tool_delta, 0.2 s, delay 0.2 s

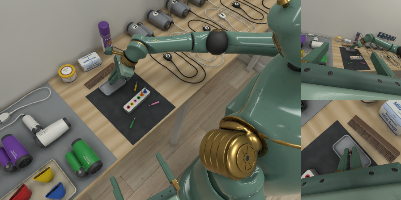R -152 779 578, -58 80 -15, -26 -1 97, 8. L -22 554 142, -44 7 90, 89 -11 44, 110. Camera 816, 1 85 52, 100 -2 0

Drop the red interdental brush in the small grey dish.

R500500500500500500521
